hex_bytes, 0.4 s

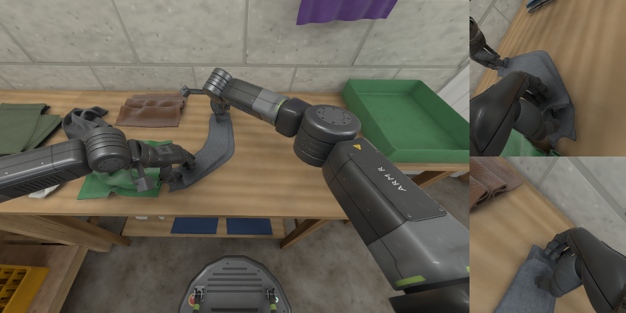R -66 468 545, 0 100 1, -6 -1 100, 40, tips 15 18 124, 21 75 125, 4 72 125, -12 70 122, -28 75 110. L -164 468 271, 0 100 0, -75 -1 -66, 41, tips 15 -19 123, 21 -75 125, 4 -74 125, -12 -72 122, -28 -73 110. Base. Head 0 46. Camera 1272, 0 81 59, 100 0 0

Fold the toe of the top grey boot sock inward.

7F88278088008008009397FF81180A8008008007FF7EF8007FA8147F98048137F880282E7F780080080093D7F57E780880381A80D7F78107FF80080080080A7D37F8800800800800800
